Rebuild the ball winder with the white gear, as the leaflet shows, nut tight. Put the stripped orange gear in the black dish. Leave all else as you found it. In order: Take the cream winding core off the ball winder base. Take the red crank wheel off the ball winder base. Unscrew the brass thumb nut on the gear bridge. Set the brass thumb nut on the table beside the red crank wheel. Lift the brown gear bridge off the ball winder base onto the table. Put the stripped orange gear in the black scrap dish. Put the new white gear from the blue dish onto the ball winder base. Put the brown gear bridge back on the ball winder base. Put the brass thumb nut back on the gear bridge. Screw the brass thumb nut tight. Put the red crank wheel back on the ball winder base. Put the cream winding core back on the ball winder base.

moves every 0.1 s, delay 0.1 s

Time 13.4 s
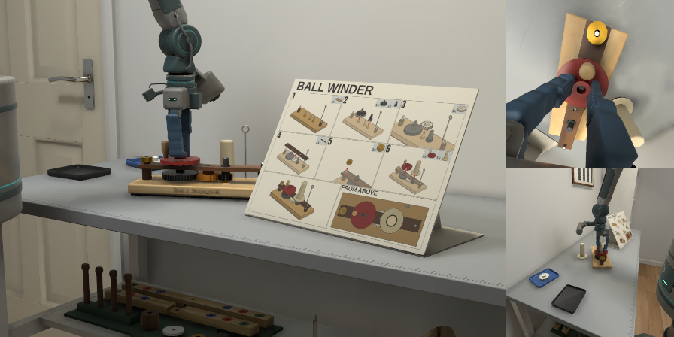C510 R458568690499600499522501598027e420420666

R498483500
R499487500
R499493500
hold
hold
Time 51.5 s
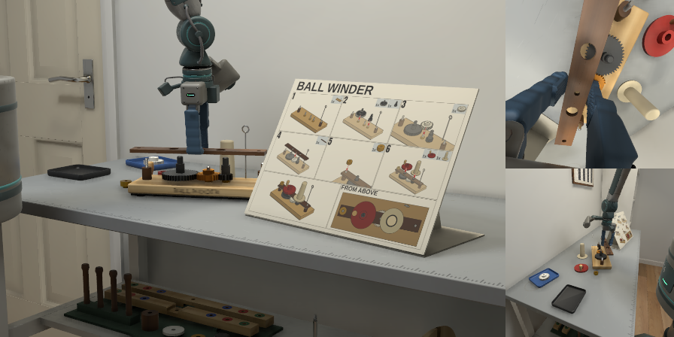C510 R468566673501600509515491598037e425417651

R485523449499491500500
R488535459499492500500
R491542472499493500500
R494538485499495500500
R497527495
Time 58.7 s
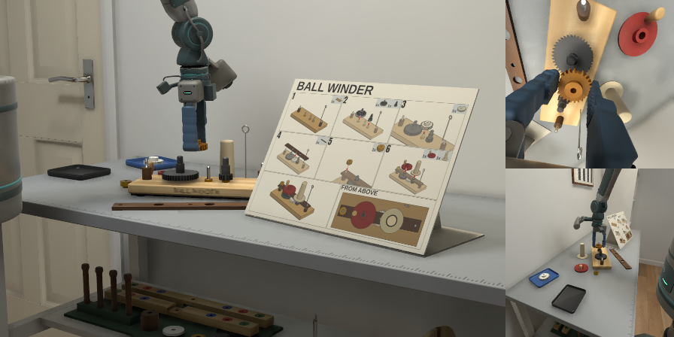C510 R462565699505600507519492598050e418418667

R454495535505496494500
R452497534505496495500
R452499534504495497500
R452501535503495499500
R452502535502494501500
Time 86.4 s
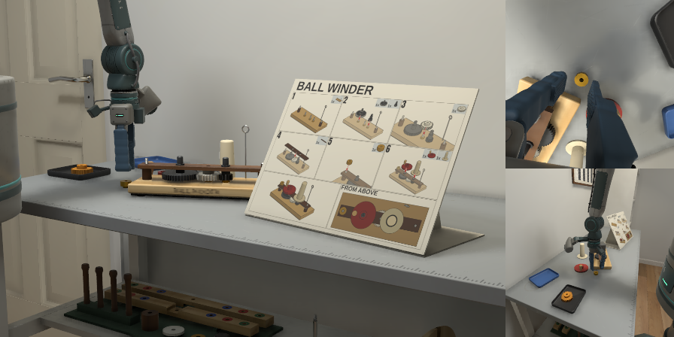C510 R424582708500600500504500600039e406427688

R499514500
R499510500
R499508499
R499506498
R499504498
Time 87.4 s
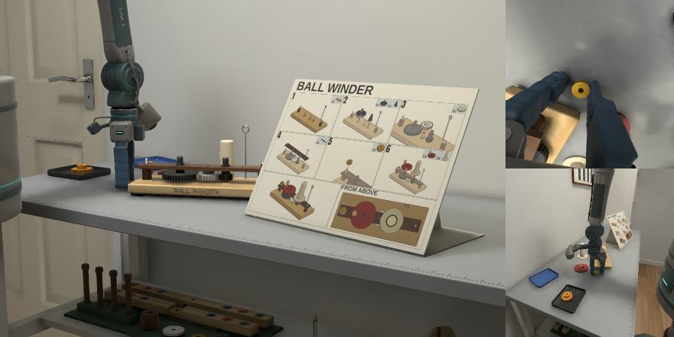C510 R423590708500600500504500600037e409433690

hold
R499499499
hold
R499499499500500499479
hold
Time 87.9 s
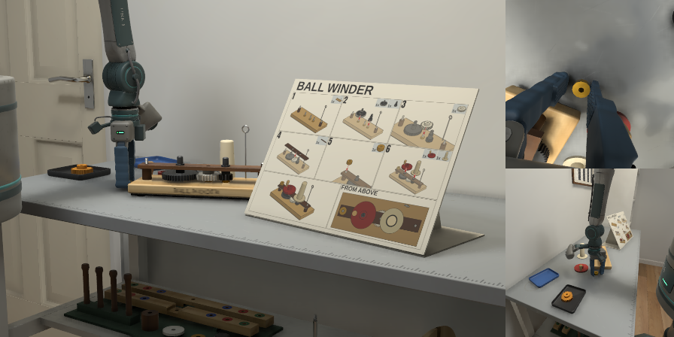C510 R424590708500600500504500600026e409432690

hold
hold
R499495500
R499489500
R499485499
R499484499
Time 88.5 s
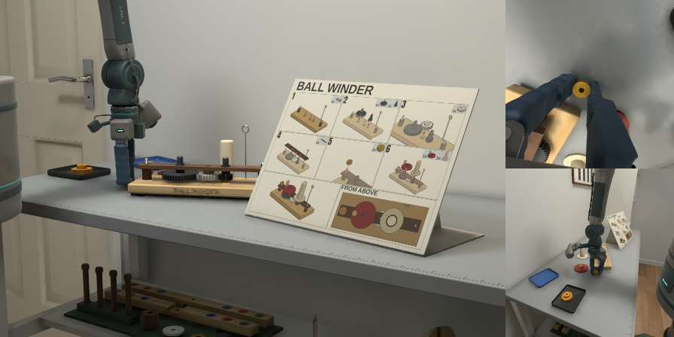C510 R423587708500600500504500600026e408429689

R499488499
R499494499
hold
hold
hold
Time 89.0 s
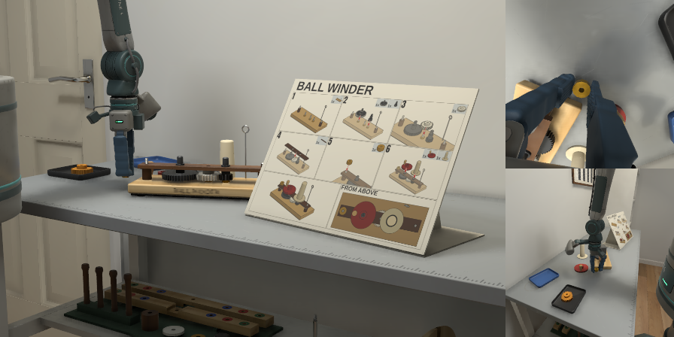C510 R423584708500600500504500600026e407427688

R500492499500490500500
R500486498500479500500
R501482496500468500500
R503482495500459500500
R505483494500454500500
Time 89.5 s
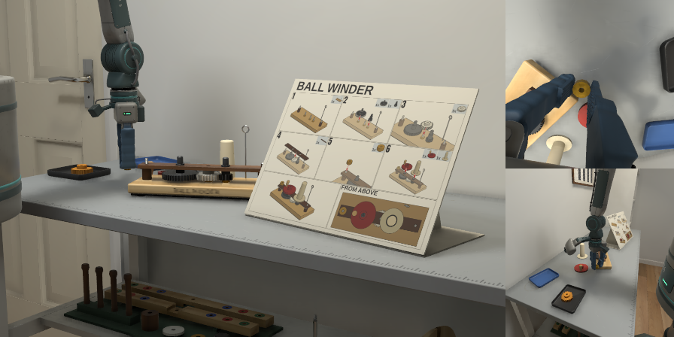C510 R424577706500600500459500591026e406421685

R505486493500452500500
R504488492499451500500
R505488492499451500500
R506489491499452500500
R506491491500452500500
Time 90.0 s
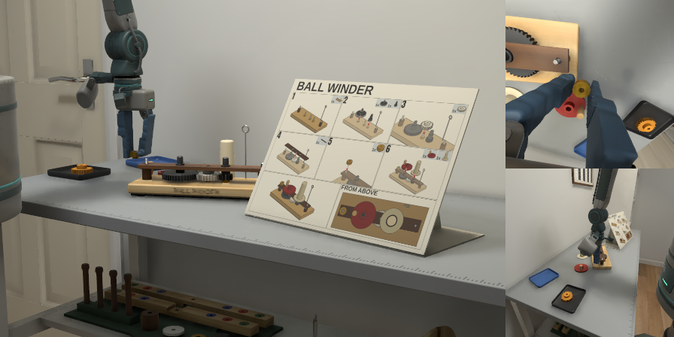C510 R428571702500600500403500523026e406416679

R505492491500451500500
R505492491499451500500
R506493490499451499500
R507493490500451499500
R507493490500452499500
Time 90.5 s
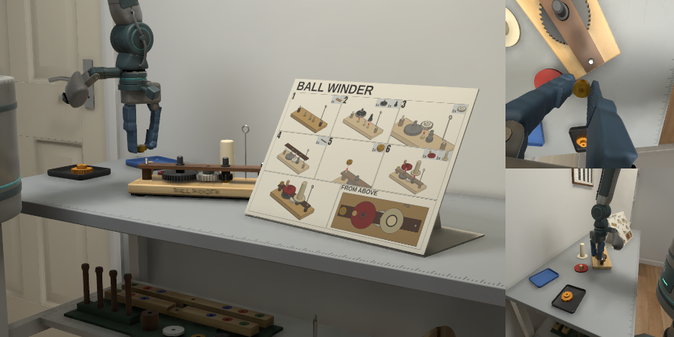C510 R431568698499600501423500436026e407413675

R507494489499452499500
R507495488499451499500
R509496488500452500500
R510497487500454500500
R510499486500458499500
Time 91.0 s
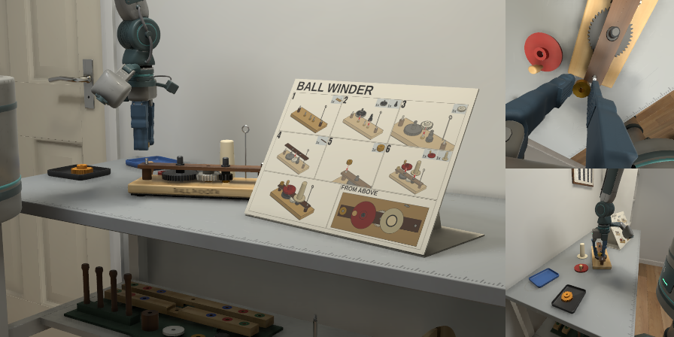C510 R436566692499600500502500400026e410412670

R507503489500468499500
R504505492500479499500
R502504496500489499500
R499501498500495499500
hold
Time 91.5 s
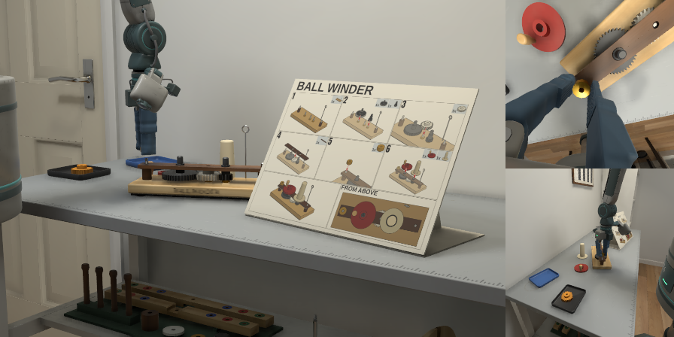C510 R439568688499600500538501407026e413414668

R499499500
hold
hold
hold
R498499500
R498500500
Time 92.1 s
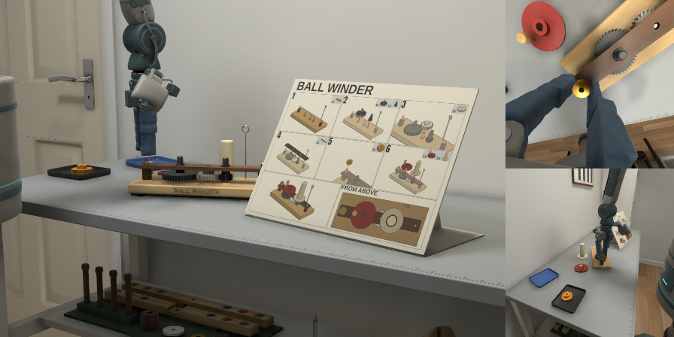C510 R439568688500600500538501407026e413414668

R499503500
R499504500
R499504500
R498503499
R498503499
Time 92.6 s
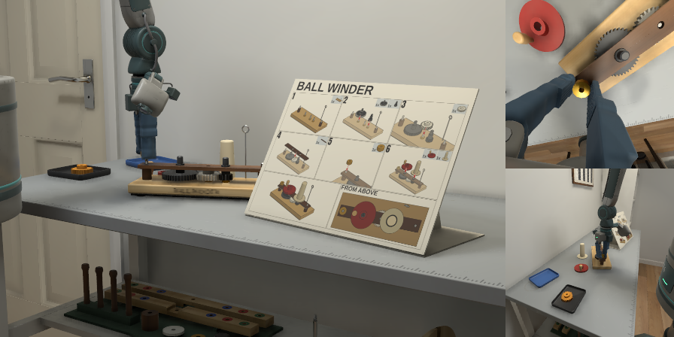C510 R439570688500600500538501407026e414415669

R499504500
R499503500
R499502500
R499501500
hold
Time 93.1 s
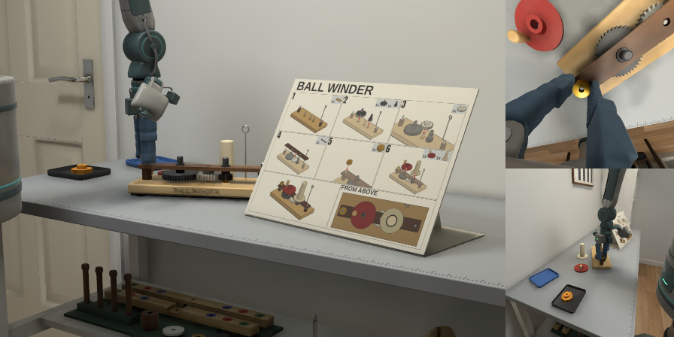C510 R439572688500600500538500407026e415417670

R499499500
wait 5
R497499499500513500500
R495499498500527500500
R494499499500541500500
R492499499500550501500
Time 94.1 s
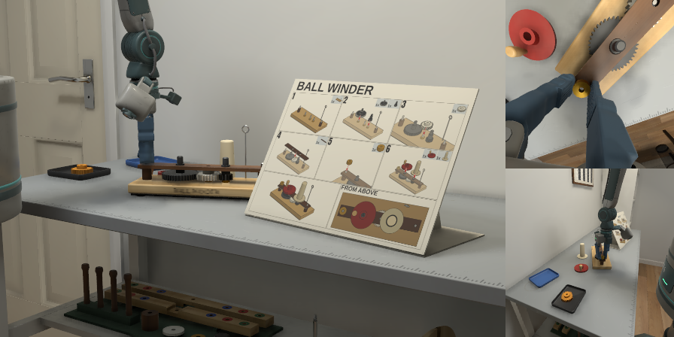C510 R438573688500600500502500400026e415417670

R492499501500555501500
R492499502500556501500
R493499503501556501500
R494499504501555501500
R495499505501555501500
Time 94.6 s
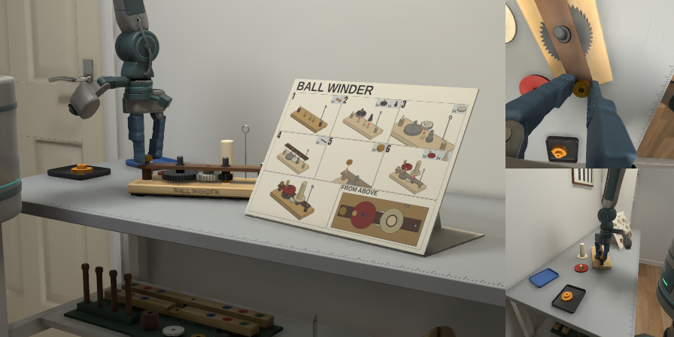C510 R435573689500600499415500448026e413417672

R496499506501556501500
R497499506501556500500
R498499507502556500500
R500499506502556500500
R501499506501556500500
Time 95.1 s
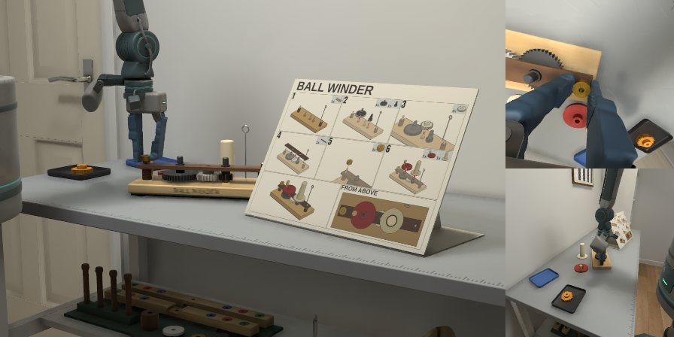C510 R435573693500600499413500549026e412417674

R502499505501555500500
R503499504501555500500
R504499503501556500500
R505499502501556500500
R505499500501556499500
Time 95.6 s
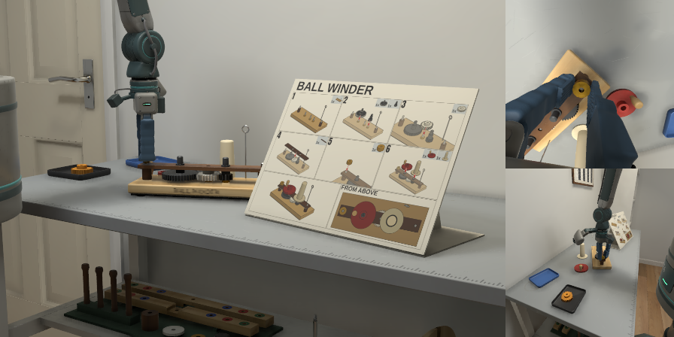C510 R438573694499600500498500600026e413418674

R505499499500556499500
R504499497500556500500
R504499496500556500500
R503499495500556500500
R502499494500554499500
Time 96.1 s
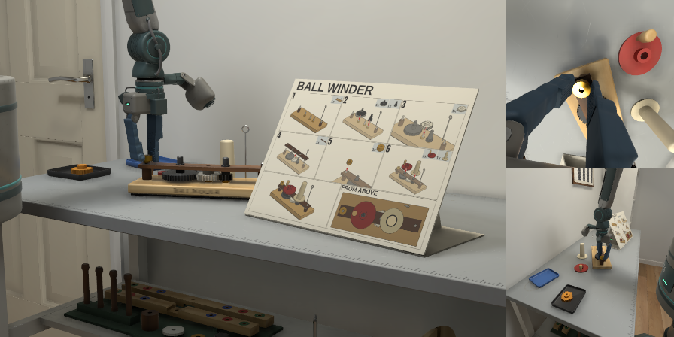C510 R441573693499600501586500551026e415418672

R501499495499545500500
R500499496499533500500
R499499498499518500500
hold
R499499500500501500500
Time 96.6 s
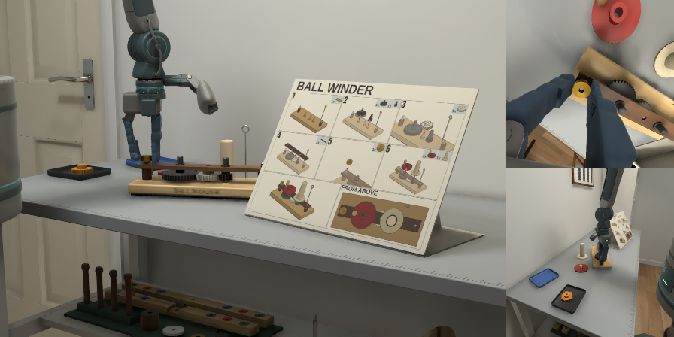C510 R441573691499600500600500501026e415418671

hold
hold
R499499500500500500514
R499499500500498500500
R500499502500487500500
R501498503500473500500
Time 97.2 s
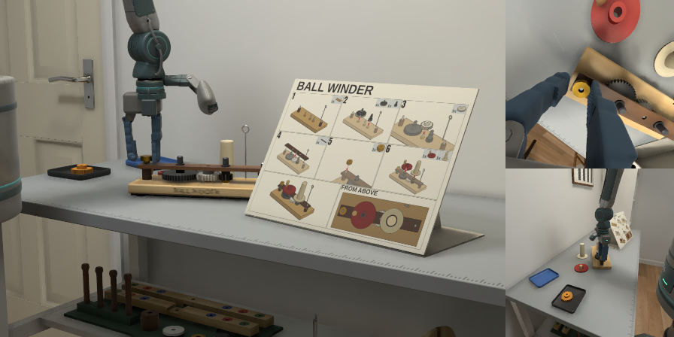C510 R441573691499600500600501504040e415419671

R499498505500459499500
R496499506500450499500
R493499506500446500500
R493499505500444500500
R492498504500444500500
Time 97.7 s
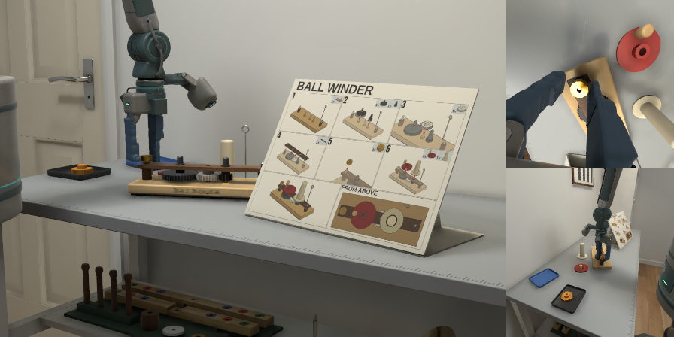C510 R440573695500600500553500585040e414419673

R491498502500445500500
R491499500500445500500
R491499499501444500500
R491499498501444500500
R492499496500445500500
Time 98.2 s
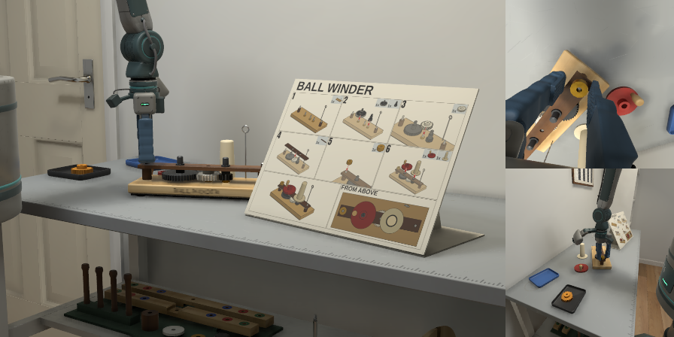C510 R436573695500600500462500593040e412418674

R493499494499445500500
R494499493500444500500
R495499492500444500500
R497498491499445500500
R499498492499445500500
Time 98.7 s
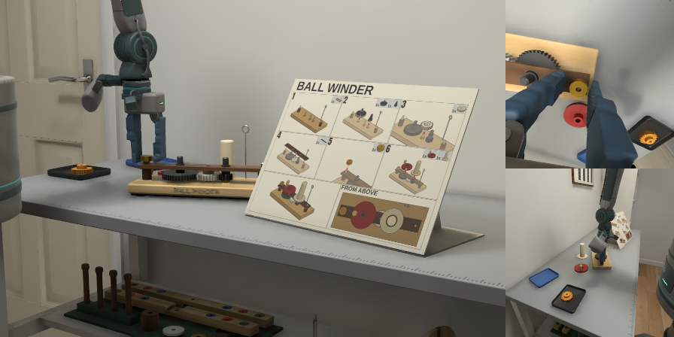C510 R433573692500600500401500514040e412417673

R501499492500444500500
R503499492500444500500
R504499492499444500500
R505499494499444499500
R505499496500445499500
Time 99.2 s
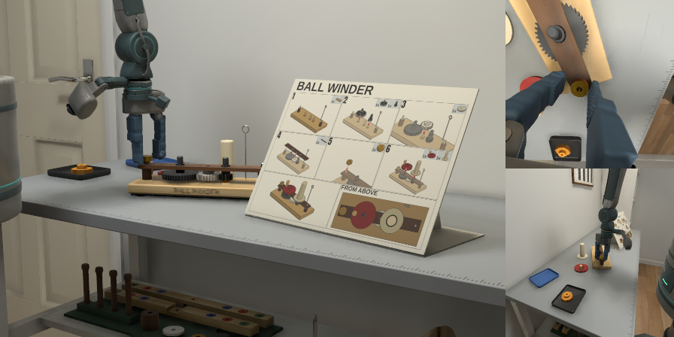C510 R435573688499600500448500415040e414417671

R506499497500445500500
R506499499499446500500
R505498501500455499500
R503498503500466499474
R501499502500482499500
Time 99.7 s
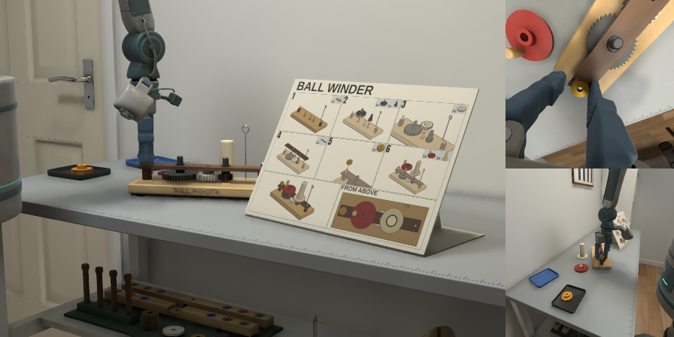C510 R439573688499600500528500404040e415417670

hold
hold
R498499499500502500500
R497499499500513500500
R496499499501526500500
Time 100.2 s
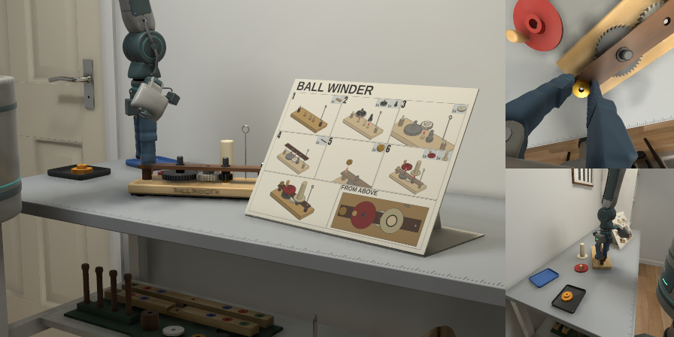C510 R439573688500600500535500406026e415417670

R494499499501540500500
R492499500500551500500
R492499501500555501500
R492499502501555501500
R493499504501556501500
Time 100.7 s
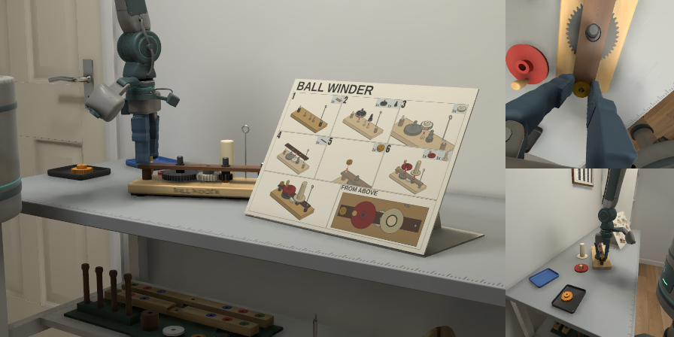C510 R436573688500600499452500412026e414417671

R494499505501556501500
R495499505501555501500
R496499506501555500500
R497499506501556500500
R499499506502556500500
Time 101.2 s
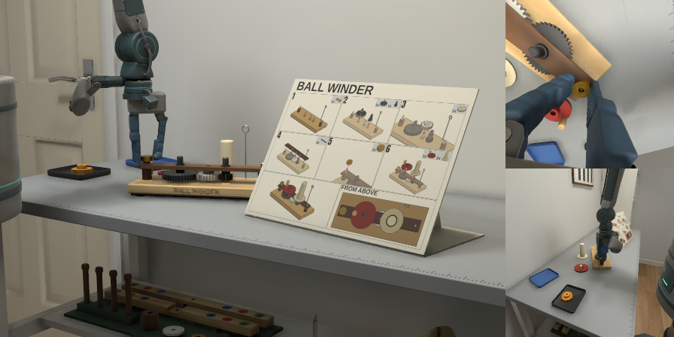C510 R434573691500600499400500498026e412417673

R500499506502556500500
R501499506501556500500
R502499505501555500500
R503499504501555500500
R504499503501556500500
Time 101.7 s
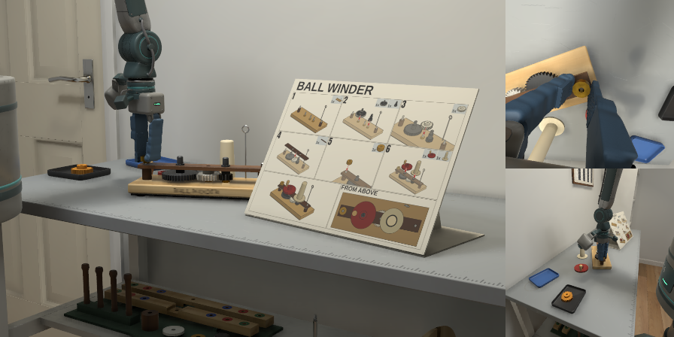C510 R436573694499600499458500591026e413418674

R505499501501556499500
R505499500500556499500
R505499499500556499500
R504499497500556500500
R504499496500555500500
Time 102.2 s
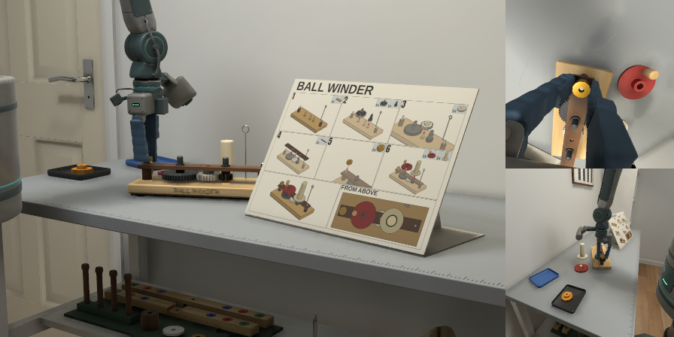C510 R439573694499600500549500587026e414419673

R503499495500555500500
R502499494499554500500
R501499495499546500500
R500499496499534500500
R499499498499518500500
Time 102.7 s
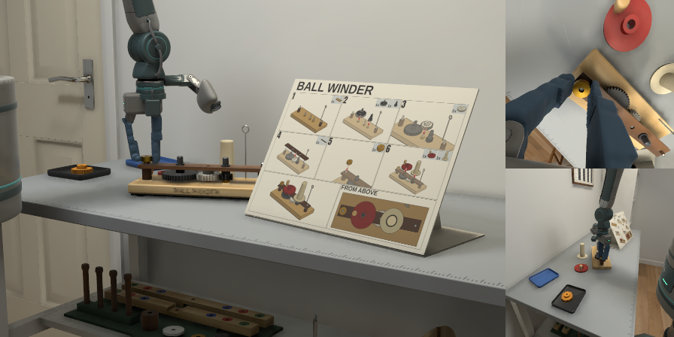C510 R441573692500600501599500511026e415419671

hold
hold
R499499500500500500500
R499499500500500500513
hold
hold
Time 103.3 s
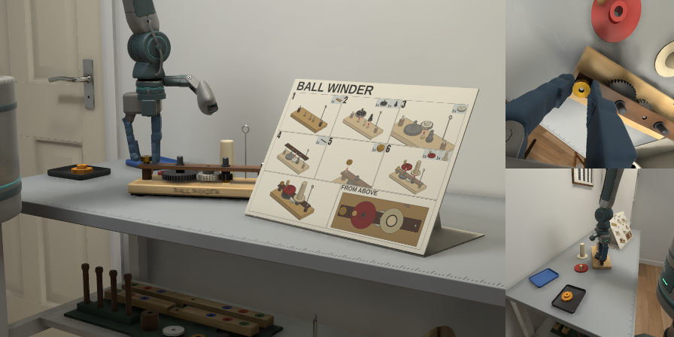C510 R441573691500600500600500502026e415419671

hold
R499499500500498500500
R500498501500487500500
R500498503500474500500
R498499505500460500500
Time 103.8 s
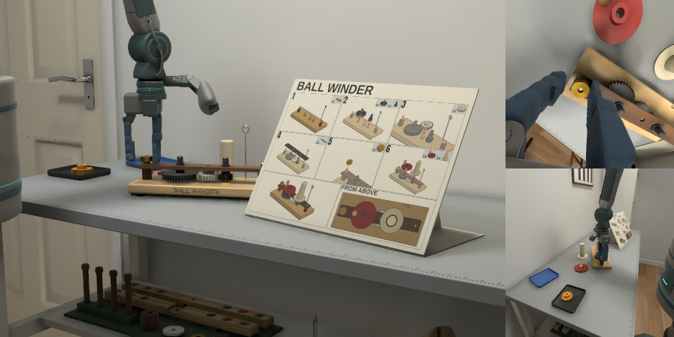C510 R442573692499600500598501521039e415419672

R496499506500450500500
R495498506501445499500
R493498506501444499500
R491499504500444500500
R491499502500445500500
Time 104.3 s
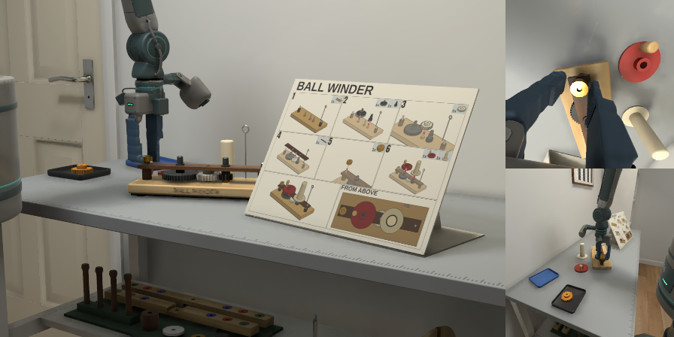C510 R439573695500600500544500590039e413419674

R491499500500445500500
R491498499500444500500
R491498498500444500500
R492499496500445500500
R493499494500445500500
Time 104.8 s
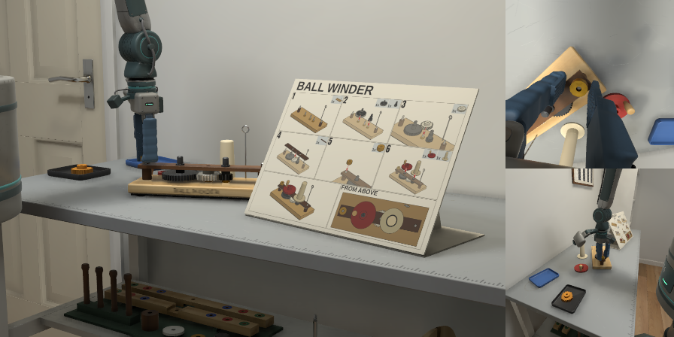C510 R435573695500600500444500583039e412418674

R494499493500445500500
R495499492499444500500
R497499491499444500500
R500498491500445500500
R501498492500445500500
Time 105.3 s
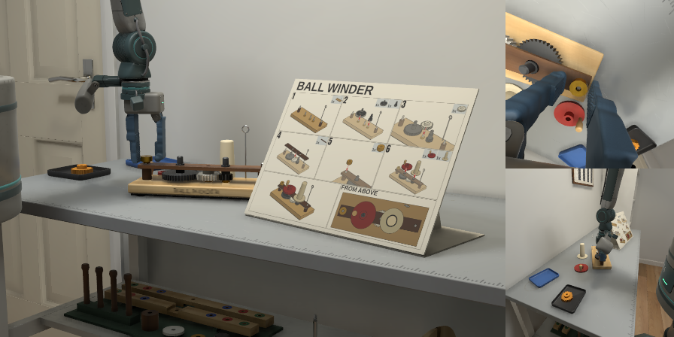C510 R433573691500600500400500493039e413417673

R502499492499444500500
R503499493499444500500
R505499494499444500500
R506499495500444499500
R507499497500445499500
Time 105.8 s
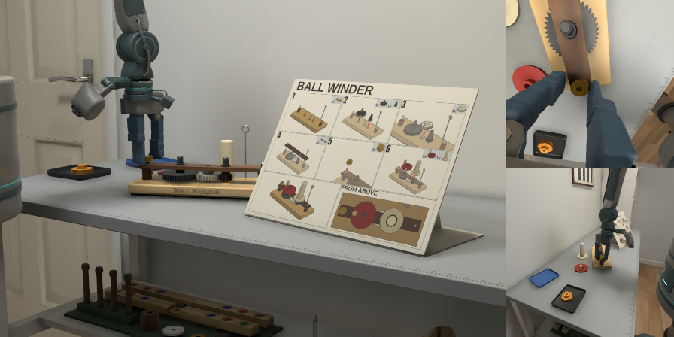C510 R436573687499600500457500410039e415417670

R506498499500446499500
R505498502499455499500
R503499503499467499475
R500499502500482500500
R499499500500494500500
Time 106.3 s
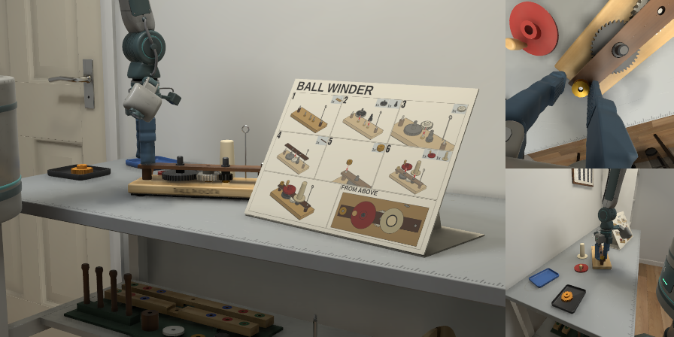C510 R439573688499600500536500407038e415417670

hold
R499499500500503499500
R497499499501513500500
R496499499501526500500
R494499499500541500500
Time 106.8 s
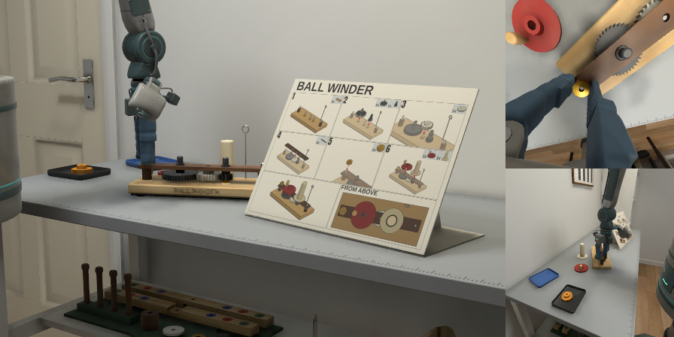C510 R438573688499600500526500403027e415417670

R493499500500551500500
R493499501500555500500
R493499502501555501500
R493499504501556501500
R494499505501556501500
